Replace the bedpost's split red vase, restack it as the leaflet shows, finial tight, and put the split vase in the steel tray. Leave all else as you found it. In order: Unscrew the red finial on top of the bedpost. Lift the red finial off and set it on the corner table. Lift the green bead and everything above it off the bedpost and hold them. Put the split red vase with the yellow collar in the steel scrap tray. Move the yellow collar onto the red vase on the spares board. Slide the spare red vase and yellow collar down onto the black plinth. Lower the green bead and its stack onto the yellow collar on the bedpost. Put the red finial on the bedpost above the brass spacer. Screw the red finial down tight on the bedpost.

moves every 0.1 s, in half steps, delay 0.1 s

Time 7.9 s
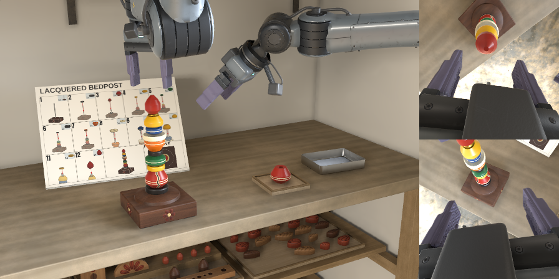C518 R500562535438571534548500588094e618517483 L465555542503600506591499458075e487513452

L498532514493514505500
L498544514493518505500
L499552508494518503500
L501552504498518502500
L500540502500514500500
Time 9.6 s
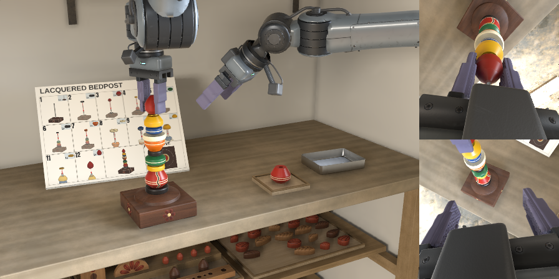C518 R500562535438571534548500588094e618517483 L465571545500600500580500441036e481510457

hold
L500500500500476500500
L500500500500432500500
L500500500500400500500
L500500500500392500500
L500500500500390500500
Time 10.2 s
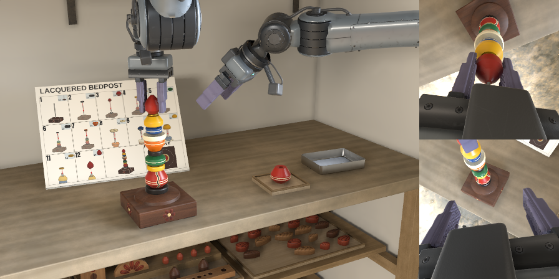C518 R500562535438571534548500588094e618517483 L465571545500600500600500492036e482510457

L500500500500390500500
L500500500500392500500
L500500500500392500500
L500500500500392500500
L500500500500392500500
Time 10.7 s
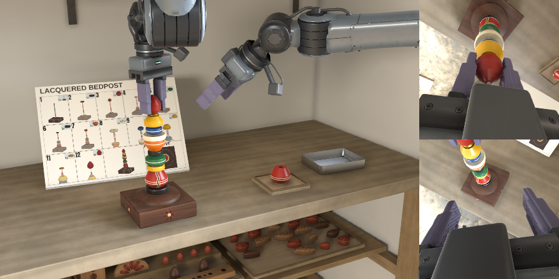C518 R500562535438571534548500588094e618517483 L465571545500600500557500582036e485510459

L500500500500392500500
L500500500500390500500
L500500500500390500500
L500500500500392500500
L500500500500392500500
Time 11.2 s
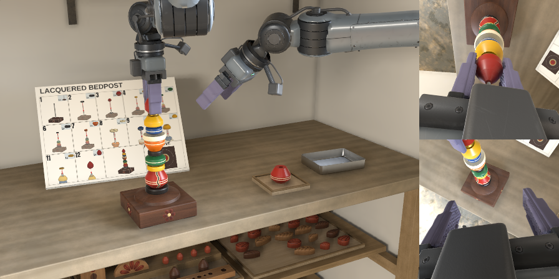C518 R500562535438571534548500588094e618517483 L465571545500600500457500590036e488506465

L500500500500392500500e517480528
L500500498500392500500e506490513
L500500498500392500500e501498504
L500500500500392500500e498498502
L500500500500390500500e498498500
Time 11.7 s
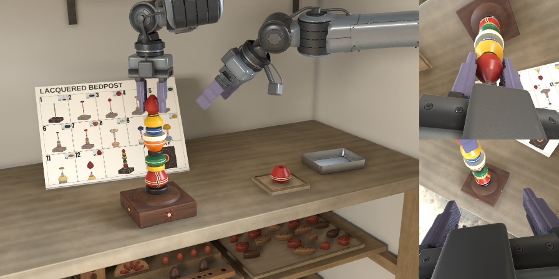C518 R500562535438571534548500588094e618517483 L465571545500600500400500509036e492502470

L500500498500390500500e498500498
L500500498500392500500e498500502
L500500498500416500500e498498502
L500500500500460498500
hold
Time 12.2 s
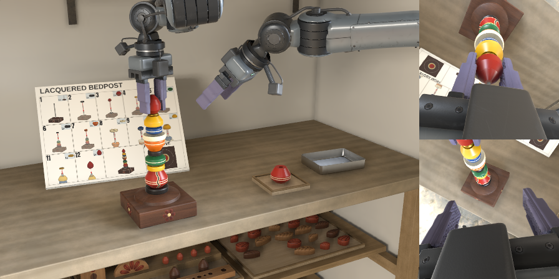C518 R500562535438571534548500588094e618517483 L465571545500600500431500427036e492502470

L500500500500500500500
hold
hold
L500500500500500500511
hold
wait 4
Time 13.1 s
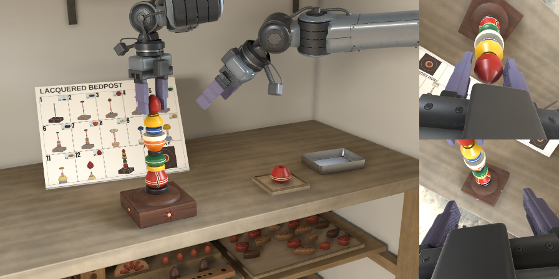C518 R500562535438571534548500588094e618517483 L465571545500600500432500427047e492502471

L500500500500526500500
L500500500500570500500
L500500498500598500500e476524465
L500500500500608500500
L500500500500610498500
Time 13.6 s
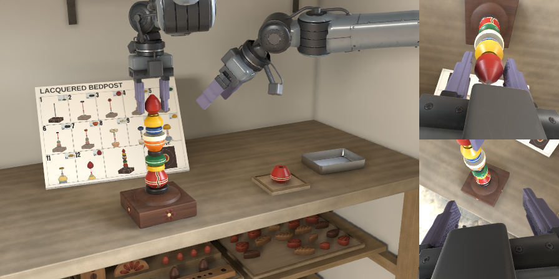C518 R500562535438571534548500588094e618517483 L465571545500600500404499473047e489505467

L500500500502610498500
L500500498502608500500
L500500500500608500500
L500500502500608500500
L500500500502608498500
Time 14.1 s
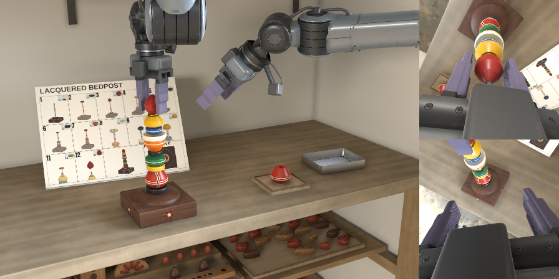C518 R500562534438571534548500588094e618517483 L465571545500600499422500563047e485509460

L500500498500608498500
L500500500500608500500
L500500502500608500500
L500500500500608498500
L500500500500608498500
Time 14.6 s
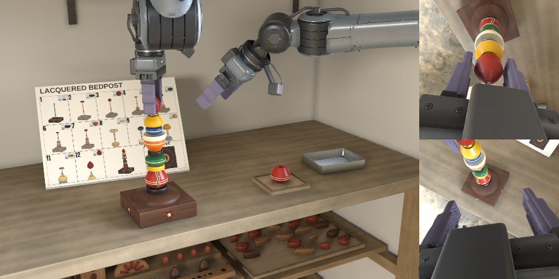C518 R500562535438571534548500588094e618517483 L465571545500600500526501596047e483510457

L500500500502608500500
L500500500500608500500
L500500500500608500500
L498498502500608498500
L500500498500608498500e481488519
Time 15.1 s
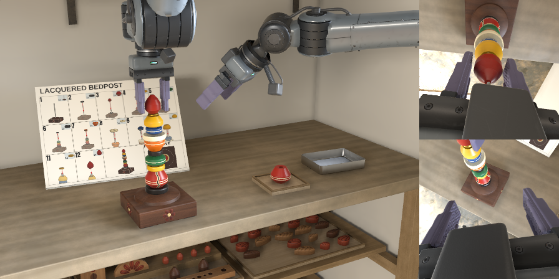C518 R500562535438571534548500588094e618517483 L465571545500600500597500526047e480510457

L500500500500608500500
L500500500500608500500
L502500502500608500500
L500500500500610500500
L498500498498608500500
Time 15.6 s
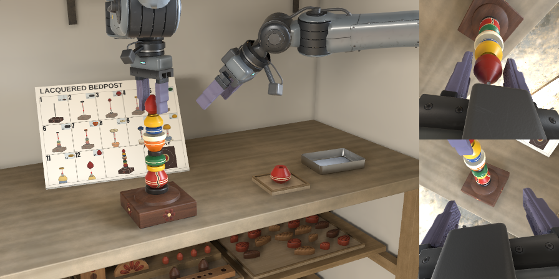C518 R500562535438571534548500588094e618517483 L465571545500600501571501429047e474506462

L500500500498608500500
L500500502500608498500
L500500500500608498500
L498498500500608500500
L500500500500608500500
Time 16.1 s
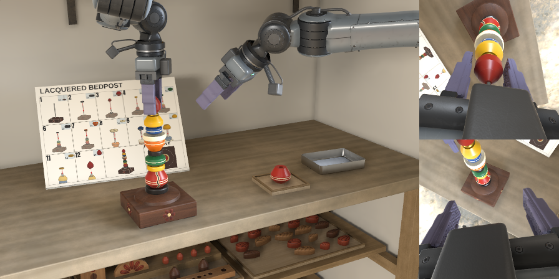C518 R500562535438571534548500588094e618517483 L465571545500600500474500403047e464499468

L500500500500608498500
L500500500500608498500e481480511
L500498500500608500500
L502500500500610500500
L500500500500610500500
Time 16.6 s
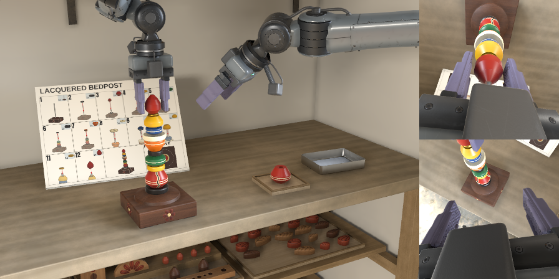C518 R500562535438571534548500588094e618517483 L465571545500600500403500474047e457492472

L498500500500608500500
L500498500500584500500
L500498500500540498500
hold
hold
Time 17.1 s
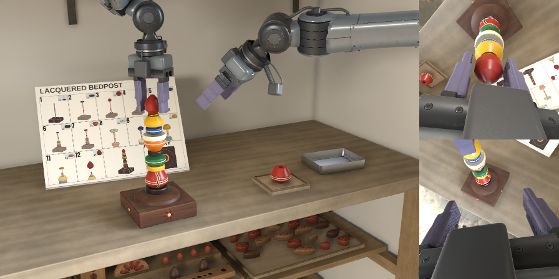C518 R500562535438571534548500588094e618517483 L465571545500600500410500543047e453488474

hold
hold
L500500500500500500460
L500500500500500500460
L500500500500500500460
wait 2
L500500500500500500463
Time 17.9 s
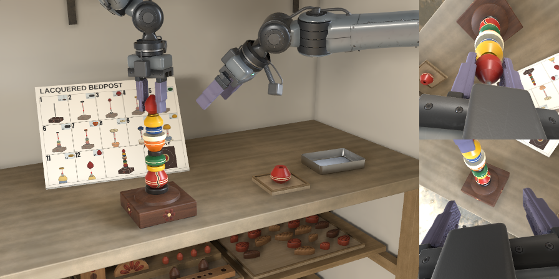C518 R500562535438571534548500588094e618517483 L465571545500600500409501542037e453488474

L500500502500492500500
L500500502500454500500e511514494
L500500502500412502500
L500500502500392502500
L500500502500390500500
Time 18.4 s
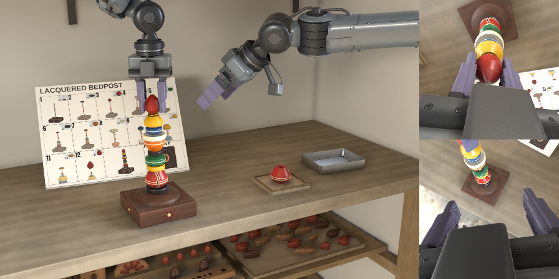C518 R500562534438571534548500588094e618517483 L465571545500600500400500499036e455490473

L500500502500390500500
L500500502500390500500
L498500500500390500500e526524488
L498500500500390500500
L498500500498390500500
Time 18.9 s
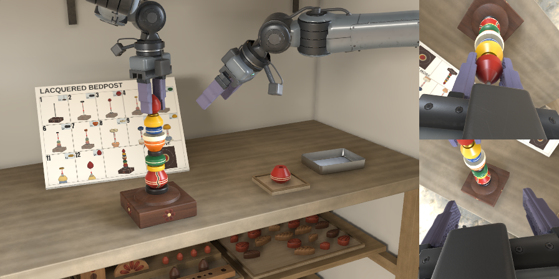C518 R500562535438571534548500588094e618517483 L465571545500600500451500413036e460495470

L498500500498390500500
L498500500500390500500e538528482
L498500500500390500500
L498500500498392500500
L498500498498392500500
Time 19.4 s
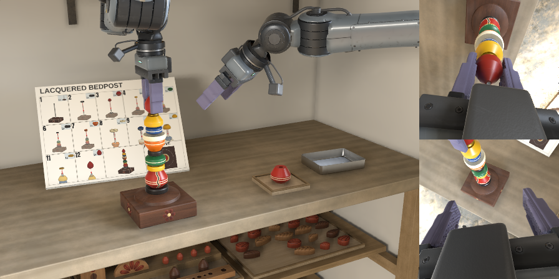C518 R500562535438571534548500588094e618517483 L465571545500600500552500414036e470503465

L500500498500390500500
L500500498500390500500
L500500498500392498500
L500500498500392498500
L502500498500392500500
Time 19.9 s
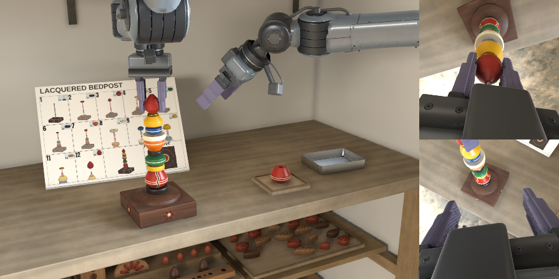C518 R500562535438571534548500588094e618517483 L465571545500600500600500502036e477508460

L502500500500392500500
L500500498500392498500
L502500500500392498500
L502500500500392500500
L502500500500392500500
